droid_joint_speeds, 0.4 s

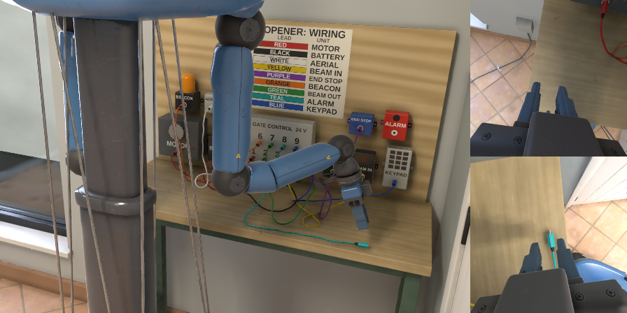R joints 48 -8 113 -13 -88 37, 289 -525 77, 2 -37 -93, -100 -6 0, 27. L joints 25 -15 139 9 -103 -21, 369 310 184, 39 0 -92, 1 -100 0, 27. Torso joints 778. Base. Camera -986 -597 699, 89 32 -34, 35 -94 3

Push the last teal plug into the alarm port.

[0.01, 0.00, -0.13, -0.01, 0.12, 0.03, 0.72, 0.00, 0.00, 0.00, 0.00, 0.00, 0.00, 0.72, 0.000, 0.000, 0.000, 0.000]
